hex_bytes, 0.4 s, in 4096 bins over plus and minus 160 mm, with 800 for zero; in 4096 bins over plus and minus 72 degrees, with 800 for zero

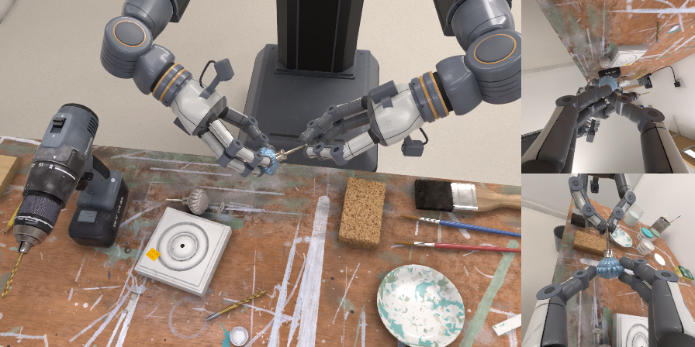R -27 533 364, 76 47 -46, -22 -48 -85, 30, tips 0 -24 145, 12 24 146, -12 22 146. L 47 507 361, -87 50 -7, -8 -28 -96, 0, tips 0 8 145, 12 -3 144, -12 -9 146. Camera 660, -5 85 53, 100 6 0

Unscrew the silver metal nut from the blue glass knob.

800800800800800800E0D8008008008008008008008008007FD7FD7FD8017FA7D7FFF800800800800800800800800800
